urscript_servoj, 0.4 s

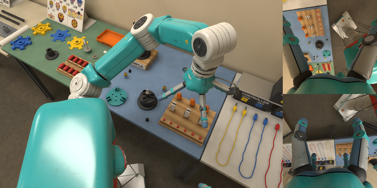R joints 103 60 -52 103 120 -115 -13, 368 -197 414, 0 0 -100, 0 100 0, 126, tips 0 -73 123, 72 0 123, 0 72 123, -72 0 123. L joints 117 45 -62 81 -61 115 -18, 402 115 464, 0 0 -100, 0 -100 0, 126, tips 0 105 99, 103 0 102, 0 -103 102, -103 0 102. Torso joints 435. Base. Camera 217 -173 932, 5 57 -82, 99 -13 -2
servoj([1.8050, 1.0386, -0.9002, 1.7955, 2.0888, -2.0098, -0.2335]) # right
rq_move(0) # right
set_thumb([0.000, -0.073, 0.123]) # right
set_index([0.072, 0.000, 0.123]) # right
set_middle([0.000, 0.072, 0.123]) # right
set_ring([-0.072, 0.000, 0.123]) # right
servoj([2.0486, 0.7894, -1.0799, 1.4133, -1.0585, 2.0074, -0.3189]) # left
rq_move(0) # left
set_thumb([0.000, 0.105, 0.099]) # left
set_index([0.103, 0.000, 0.102]) # left
set_middle([0.000, -0.103, 0.102]) # left
set_ring([-0.103, 0.000, 0.102]) # left
set_torso([0.435])
set_base([0.000, 0.000, 0.0000])

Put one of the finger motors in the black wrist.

servoj([1.8048, 1.0398, -0.8998, 1.7969, 2.0890, -2.0097, -0.2334]) # right
servoj([2.0492, 0.7883, -1.0798, 1.4127, -1.0580, 2.0077, -0.3182]) # left
set_thumb([0.000, 0.104, 0.099]) # left
set_index([0.105, 0.000, 0.099]) # left
set_middle([0.000, -0.105, 0.099]) # left
set_ring([-0.105, 0.000, 0.099]) # left
set_base([0.027, -0.007, 0.2336])
